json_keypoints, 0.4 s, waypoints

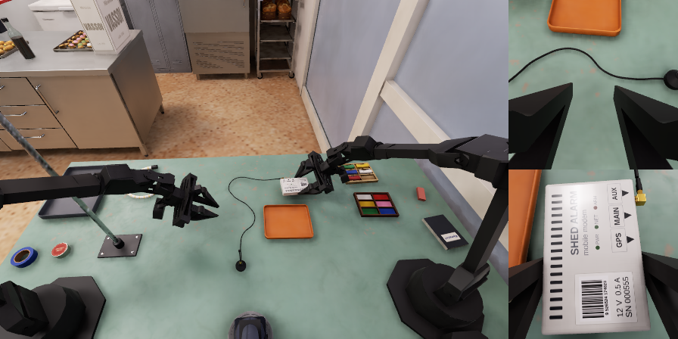R 420 -186 44, 3 61 -79, 99 6 9, 59. L 291 92 106, -1 -72 -69, -100 1 0, 28. Head -3 47. Camera -80 -4 668, 68 -3 -73, -5 -100 0
{"right": {"points": [416.3, -259.0, 138.8, 380.5, -188.4, 40.3, 459.4, -183.3, 47.2]}, "left": {"points": [291.3, 178.2, 188.7, 266.5, 91.9, 105.5, 314.9, 91.4, 105.6]}, "head": [-0.051, 0.819]}

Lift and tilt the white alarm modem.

{"right": {"points": [361.5, -235.9, 163.2, 335.1, -163.5, 64.9, 394.6, -139.5, 91.0]}, "left": {"points": [316.6, 130.9, 207.7, 284.7, 37.6, 135.8, 324.4, 47.0, 119.5]}, "head": [-0.053, 0.819]}
